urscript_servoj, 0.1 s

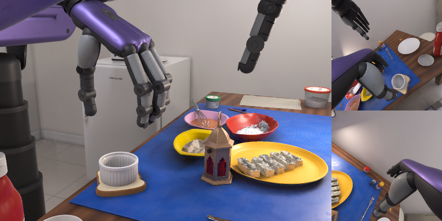R joints 78 23 -53 94 42 -99 50, 884 -157 306, 0 0 -100, 100 0 0, 168, tips 26 -18 216, 37 182 218, 7 183 219, -22 184 213, -49 181 180. L joints 98 1 -94 121 57 -101 113, 503 -133 178, 0 0 -100, -100 10 0, 122, tips 26 -8 218, 37 -156 220, 7 -156 219, -22 -157 213, -48 -160 190. Torso joints 416. Camera 880 -736 380, -38 88 -27, 92 39 0
servoj([1.3652, 0.3991, -0.9263, 1.6366, 0.7394, -1.7321, 0.8795]) # right
rq_move(0) # right
set_thumb([0.026, -0.018, 0.216]) # right
set_index([0.037, 0.182, 0.218]) # right
set_middle([0.007, 0.183, 0.219]) # right
set_ring([-0.022, 0.184, 0.213]) # right
set_little([-0.049, 0.181, 0.180]) # right
servoj([1.7025, 0.0108, -1.6376, 2.1076, 0.9905, -1.7557, 1.9654]) # left
rq_move(69) # left
set_thumb([0.026, -0.008, 0.218]) # left
set_index([0.037, -0.156, 0.220]) # left
set_middle([0.007, -0.156, 0.219]) # left
set_ring([-0.022, -0.157, 0.213]) # left
set_little([-0.048, -0.160, 0.190]) # left
set_torso([0.416])

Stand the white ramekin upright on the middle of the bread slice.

servoj([1.7086, 0.0108, -1.6263, 2.1053, 1.0028, -1.7609, 1.9568]) # left
set_ring([-0.022, -0.158, 0.213]) # left
set_little([-0.047, -0.158, 0.191]) # left
